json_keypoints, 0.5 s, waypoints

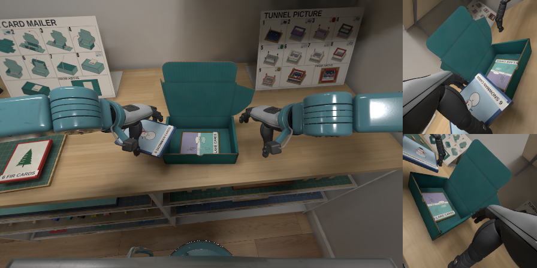R 433 -152 125, 0 1 -100, 93 37 0, 96, tips 17 -11 123, 21 113 120, 4 111 124. L 436 153 128, 0 1 -100, -93 37 1, 96, tips 18 11 123, 21 -113 120, 4 -105 124. Base. Head 0 54. Camera 147 0 538, 58 0 -81, 0 -100 0
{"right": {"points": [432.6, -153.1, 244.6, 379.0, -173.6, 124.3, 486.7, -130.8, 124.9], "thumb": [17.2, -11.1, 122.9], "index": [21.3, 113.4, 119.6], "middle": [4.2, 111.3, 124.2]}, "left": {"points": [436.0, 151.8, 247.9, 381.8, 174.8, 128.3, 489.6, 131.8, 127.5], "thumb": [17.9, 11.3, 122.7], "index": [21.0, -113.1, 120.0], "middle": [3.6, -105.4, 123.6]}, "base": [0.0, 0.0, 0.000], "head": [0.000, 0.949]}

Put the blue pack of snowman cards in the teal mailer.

{"right": {"points": [422.5, -251.8, 246.6, 374.9, -284.6, 126.6, 470.2, -218.4, 126.7], "thumb": [16.9, -10.4, 122.8], "index": [21.3, 113.3, 120.0], "middle": [4.2, 111.1, 123.8]}, "left": {"points": [449.5, 39.4, 248.7, 394.3, 48.6, 129.0, 504.4, 37.6, 128.5], "thumb": [16.5, 3.5, 124.4], "index": [21.0, -113.0, 120.2], "middle": [4.2, -95.6, 124.5]}, "base": [-0.1, 0.2, 0.000]}
